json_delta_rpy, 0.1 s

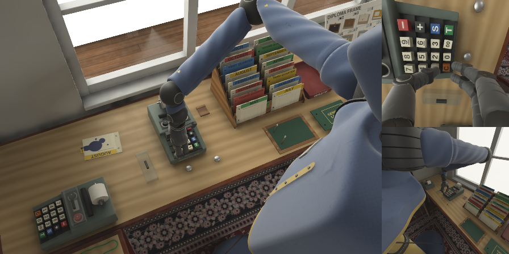R 611 -102 92, 0 0 -100, -87 49 0, 25, tips 0 -24 176, 15 23 178, -15 23 178. Base. Camera 177 454 1357, 30 -45 -84, -80 -60 3

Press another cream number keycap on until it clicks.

{"arm": {"position": {"x": -0.4, "y": 0.1, "z": -4.6}, "grip": 0.17}}
